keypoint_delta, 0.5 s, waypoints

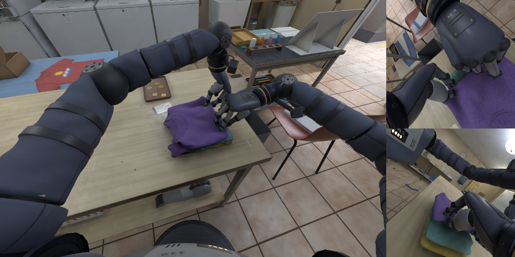R 95 362 316, -52 84 -14, -81 -54 -23, 4, tips 12 32 125, 27 49 125, 5 54 126, -10 43 56, -22 41 51. L 65 363 425, -48 87 -13, -83 -50 -23, 3, tips 15 -32 126, 25 -50 125, 7 -50 127, -10 -43 56, -22 -42 51. Base. Head 3 50. Camera 1310, 0 77 64, 100 0 0

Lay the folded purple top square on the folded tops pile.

R511509501499499501505505503t505528490i494489495m500489494r500500500l500500500 L512510502504502501496498499t502472490i496511495m497513493r500500500l500500500 B500500500
